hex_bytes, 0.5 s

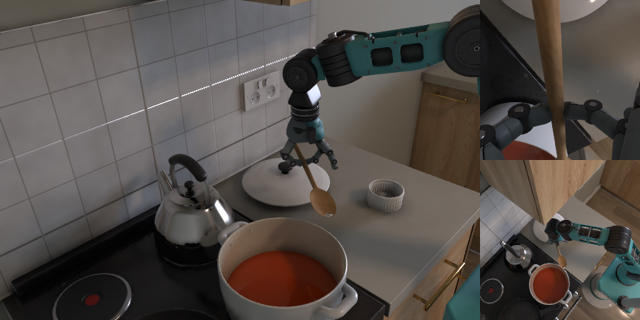R 120 514 846, 2 100 3, 98 -2 19, 5, tips 0 -13 107, 19 73 119, 0 7 109, -19 65 122. Camera 693, -3 50 86, 100 5 0

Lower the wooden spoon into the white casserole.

5C66EC65E9C4C148D7FFF800800800800800800800800800800800800
